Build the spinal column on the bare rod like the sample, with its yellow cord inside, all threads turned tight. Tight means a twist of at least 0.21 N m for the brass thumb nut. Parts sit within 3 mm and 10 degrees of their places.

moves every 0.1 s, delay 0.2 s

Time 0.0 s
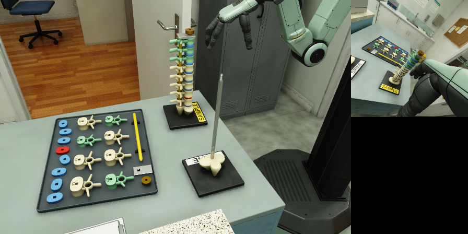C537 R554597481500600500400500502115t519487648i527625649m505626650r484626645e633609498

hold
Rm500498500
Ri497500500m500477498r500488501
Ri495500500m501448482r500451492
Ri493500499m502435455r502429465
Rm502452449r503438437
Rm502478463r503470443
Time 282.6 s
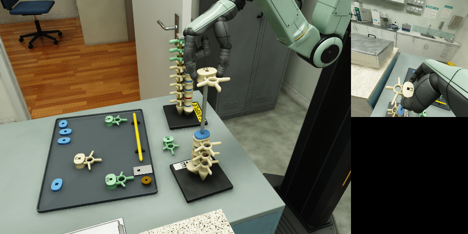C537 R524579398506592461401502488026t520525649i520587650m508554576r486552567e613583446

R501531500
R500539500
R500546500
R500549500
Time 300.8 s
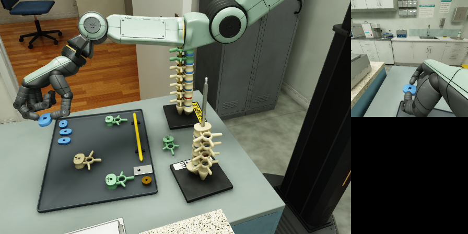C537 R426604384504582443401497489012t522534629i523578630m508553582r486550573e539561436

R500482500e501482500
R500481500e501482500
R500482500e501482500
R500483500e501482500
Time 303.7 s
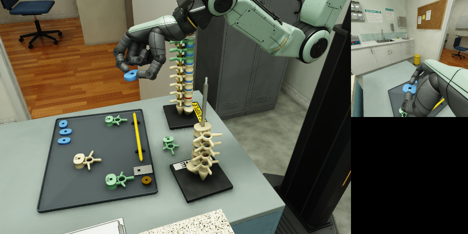C537 R483579395463581455420496559012t522534629i524578631m508554578r486551570e600576438

R550492506501517499500
R550495505501518499500
R549500505500517499500
R546506505500516498500
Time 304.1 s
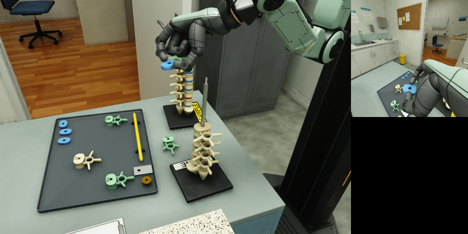C537 R505575398452581467438496578012t522534629i524578631m508554578r486551570e611578441

R540509504500514498500
R530510503500510499500
R519508502501506499500
R508505501501503499500
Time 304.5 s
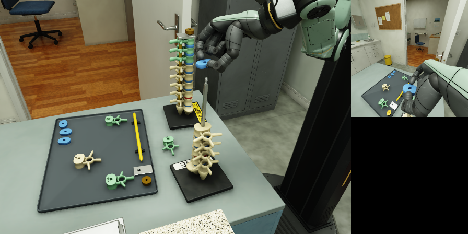C537 R527576401445581480461497592012t522534629i524578631m508554578r486551570e617579445

R501502499500501499500r500500499
Rt501502500i500497499m500500501r500499500
R500500500m500499502r500499502
R499500499501500499500m500499503
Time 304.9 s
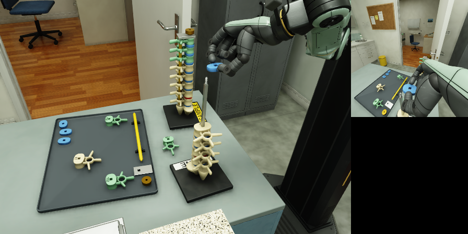C537 R530578402445582482465496594012t522534629i524578631m508554578r486551569e618579445

R493502493503501501500i500498499r500500502
R488503488505502502500t500503499
R487503487505502502500
R489503490504501502500
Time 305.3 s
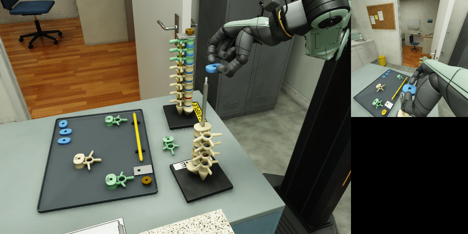C537 R528579400444582486466493594012t523534629i523578631m508553581r486550572e615578442

R495506495502500501500
R500509500
R501512502
R500515501
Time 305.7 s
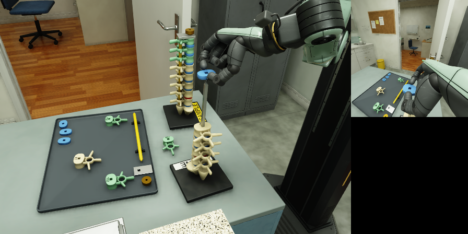C537 R524581396443581491468488594012t523534629i523578631m508553581r486550572e613578439

R500518500
R500522499
R500530499
R500538500
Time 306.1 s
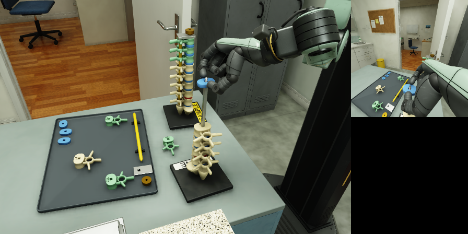C537 R524587397442581491468488594012t523534629i523578631m508553581r486550572e615578441

R500545500
R500547500
R500540500i501497499m500500501r500500501
R501529500i501496499
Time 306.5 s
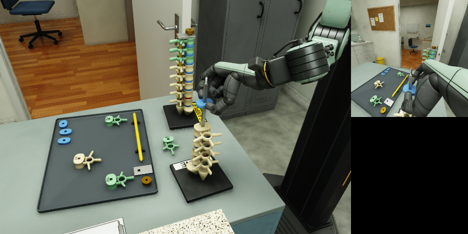C537 R524604397442581491468488594012t523534629i523578631m508553581r486550572e617579445

R501519500t500503499i501496498m500500499r500500499
R500510500
R500504500t500502499i500497498
Ri500497499r500500501
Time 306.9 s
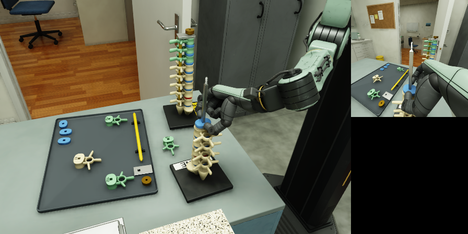C537 R524618397442581491468488594012t523535629i524578631m508553582r486550573e618579446

Rm500500501
hold
Ri500498499
Rt500501500i500499500m500500499r500500499
Rt500499500i500501500m500500499
hold
Rt500498500i500502500
Rt500498500
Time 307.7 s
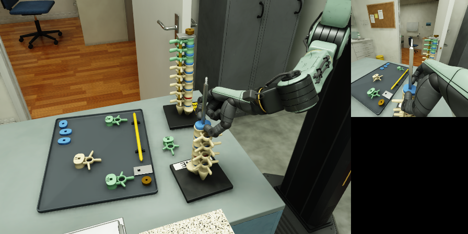C537 R524619397443581490467488594013t523534629i523579630m508553581r486550572e618579446

Rt500496500i499504500
Rm500500503r500499503
Rm500500506r500499505
Ri500501500m500500507r500499506
R501497501t499499500m500500505r500499505
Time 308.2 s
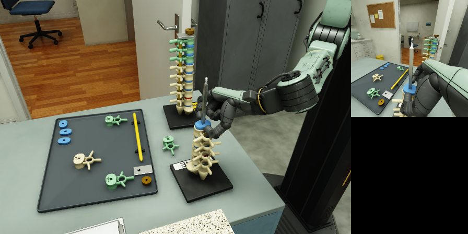C537 R524619397443581490467488594019t523530629i523583631m508552582r486549573e618579446

R506487502m500500503
R510479503m500500502r500500502
R514481505
R514488506
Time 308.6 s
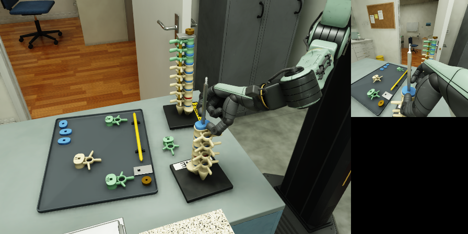C537 R526614397442581490467488594020t522529629i523584631m508552589r486548579e619579448

R508495503
hold
hold
hold
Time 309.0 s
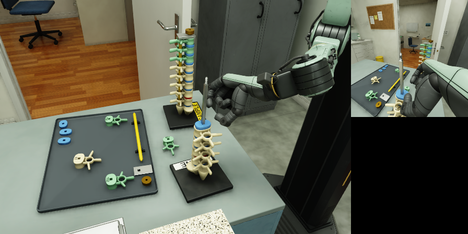C537 R530611399442581490467488594020t522529629i523584631m508552589r486549580e621579450

Ri500501501
Rt501496507i499506509
Rt500484517i497520517
Rt499470520i497533517
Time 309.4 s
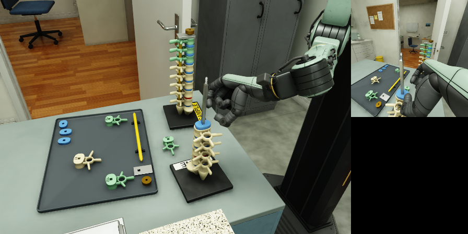C537 R530611399442581490467488594021t522528630i522585633m508552589r486549580e621579450

Rt499465512i499529509
Rt498473502i500521500
Rt498487498
Rt498495499
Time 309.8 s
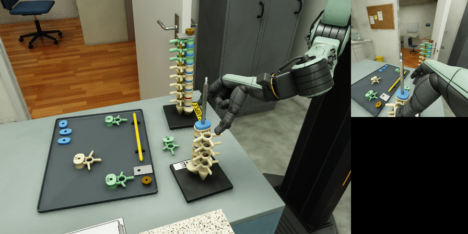C537 R530611399442581490467488594071t521496649i520619650m508552589r486549580e621579450

Ri500501500
Rt500499500
hold
hold
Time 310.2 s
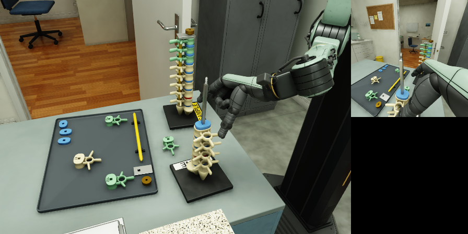C537 R530611399442581490467488594083t519487647i520626648m508552589r486549580e621579450

R492492502500498500500t500502501i500498501
R485481504500497500500t500506501i500495501
R489466504499499501500t500509501i500492501
R496454503499502502500t500510501i500490501
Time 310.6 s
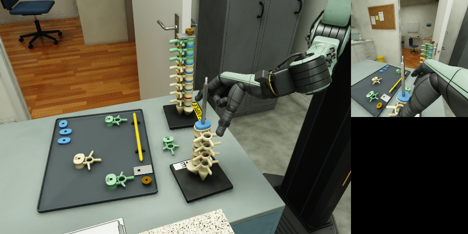C537 R528608399443581489465488593081t520488648i520624649m508552589r486549580e621579450

R496448502500503502500t500510500i500490500
R489449502500502501500t500511500i500489500
R473461505499498501500t500511500i500489500
R458476508499493500500t500510500i500494500
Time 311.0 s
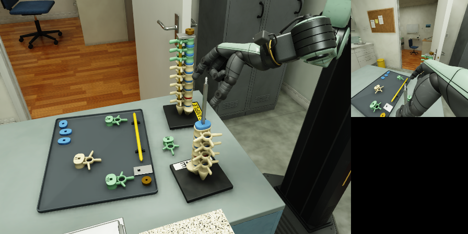C537 R525588401441580489467488594062t520501649i520611650m508552589r486549580e618579446

R450494510499488499500t500504500i500494500
R447508510499486499500t500503500
R448516510500486499500t499500500
R450521510500486499500t500505500i500494500m500500498r500500498
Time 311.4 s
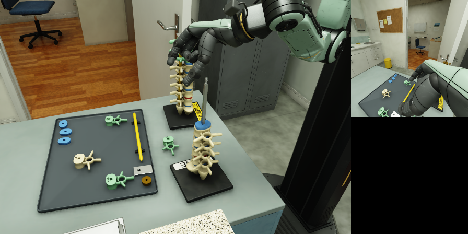C537 R503581404446581479453491588047t520511649i520601650m508552589r486549580e611578441

R451524509500485499500t500501500i500499500m500500501r500499500
R451526509500485499500t500502500i500497500m500500501r500499500
R452527510500486499500t500499500i500502500m500500501r500500501
R453529510500487498500i500502500
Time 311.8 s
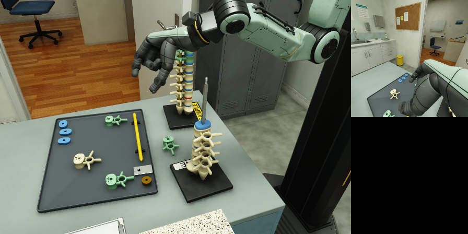C537 R481591408455583468434493574043t520513649i520598650m508552590r486548579e603577440

R453530509500487498500
R454530509500487499500
R457530509500488499500
R460528509501490499500
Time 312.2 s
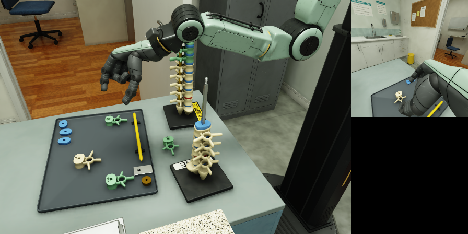C537 R460604412465585460419495559044t520513649i520599650m508552590r486548579e589574440

R463526509501491499500
R467524508500492499500
R470523507500493500500
R476519506500494500500
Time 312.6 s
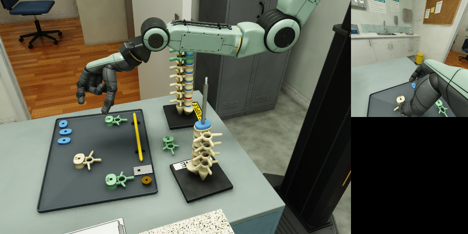C537 R444615415474586456411496546044t520512649i520600650m508552590r486548580e573568441

R483514505500496500500
R491508502
hold
hold
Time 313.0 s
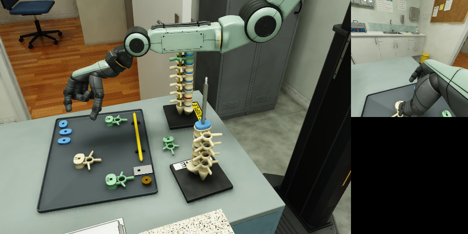C537 R436621417477586454408496540044t520512649i520600650m508552590r486548580e564563442

hold
hold
hold
R500502500
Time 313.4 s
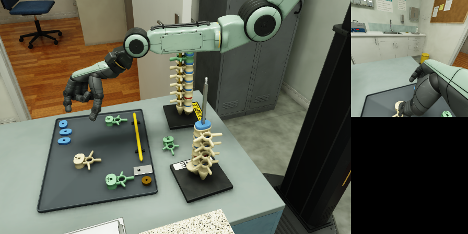C537 R436621417476586454408496540044t520512649i520600650m508552590r486548580e563562442

R500507500e499507500
R500514500e499515500
R500521500e499519500
R500526500e499519500
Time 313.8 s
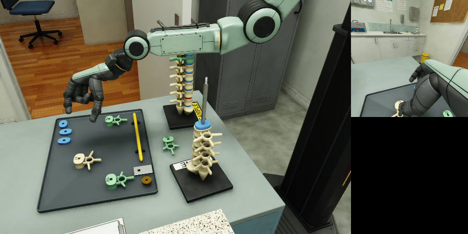C537 R436625417476586454408496540044t520512649i520600650m508552590r486548580e563565442

R500523500e499519500
R500519500e500519500
R500518500e500519500
R500518500e500519500
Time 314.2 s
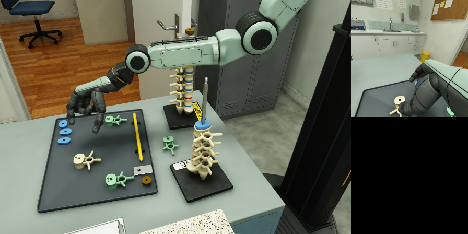C537 R436634417476586454408496540044t520512649i520600650m508552590r486548580e563572442

R500518500e500519500
R500518500e500519500
R500518500e500519500
R500518500e500519500
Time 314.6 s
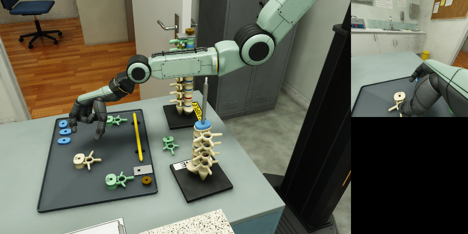C537 R436644417476586454408496540044t520512649i520600650m508552590r486548580e563582442

R500517500e500520500
R500513500e501521500
R500506500e501513500
hold
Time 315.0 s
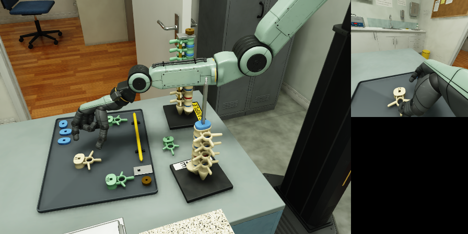C537 R436651417476586454409496540044t520512649i520600650m508552590r486548580e563591442

hold
hold
hold
R496504493
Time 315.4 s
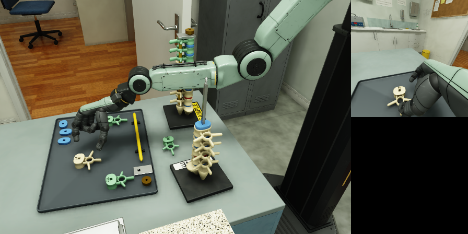C537 R436651417476586454409496540044t520512649i520600650m508552590r486548580e563592442

R491509485500499500500
R489515483
R491519485500499499500
R495520492
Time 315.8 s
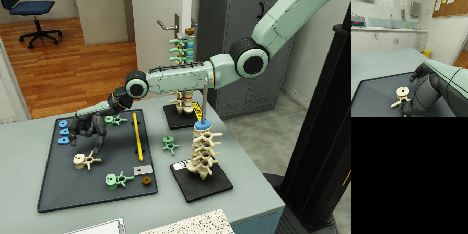C537 R433655412477586454408496539044t520512649i520600650m508552590r486548580e558588440

R499519498
R501515500
R500510500
hold
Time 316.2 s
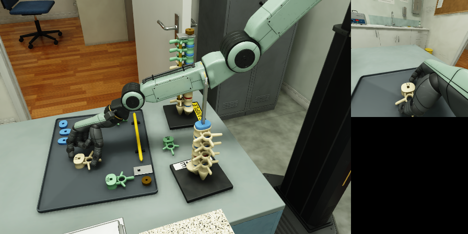C537 R431663410478586454408497539044t520512649i520600650m508552590r486548580e552583439

hold
hold
Rt500503500i500496500
Rt500505500i500495500
Ri500495500
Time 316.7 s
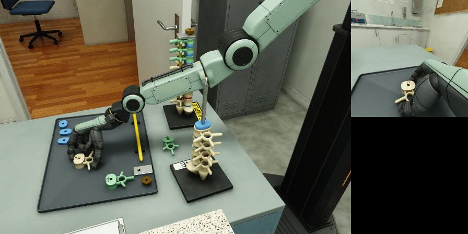C537 R431664410478586454408497539044t520512649i520599650m508552590r486548580e551582438

Rt499505500i500495500
Rt499504500i500495500
Rt499504500i500495500
Rt499500500i500499500
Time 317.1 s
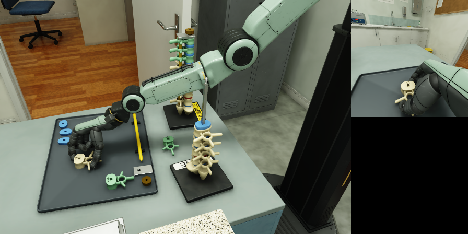C537 R431664410478586454408497539036t520517649i520593650m508552590r486548580e551582438

Rt500506499i500494499m500500499r500500499
Rt500512498i501489498m500500496r500500496
Rt501516498i502485498
R500497500m500500496r500500496
R500490500t501516498i502484498m500500496r500500497
R501483499m500500496r500500497
